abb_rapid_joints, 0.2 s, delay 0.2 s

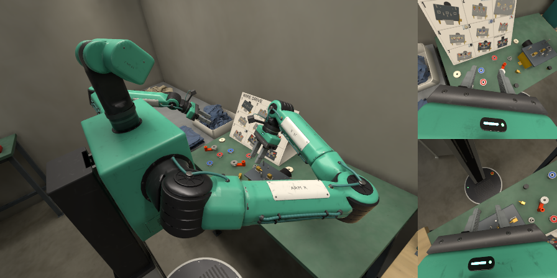R joints 69 26 -72 101 -74 101 -83, 450 -35 254, -52 15 -84, 33 94 -3, 38. L joints 72 95 -89 130 -105 28 7, 490 376 258, 63 -40 -67, -54 -84 0, 50. Torso joints 778. Base. Camera -4 -575 851, 37 74 -56, 82 -54 -18
T_ROB_R: MoveAbsJ [69.2,25.6,-72.2,101.1,-73.7,101.1,-82.5], vmax, fine, tool0;
T_ROB_R: g_MoveTo 37.5;
T_ROB_L: MoveAbsJ [71.8,95.4,-89.1,129.8,-105.2,27.6,6.6], vmax, fine, tool0;
T_ROB_L: g_MoveTo 49.9;
Set_torso [777.7];
Set_base [0.0,0.0,0.0];

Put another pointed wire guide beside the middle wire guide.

T_ROB_R: MoveAbsJ [72.7,15.8,-81.3,94.3,-81.3,100.2,-96.7], vmax, fine, tool0;
T_ROB_L: MoveAbsJ [71.8,95.4,-89.1,129.9,-105.2,27.6,6.7], vmax, fine, tool0;
Set_base [0.0,0.1,0.0];
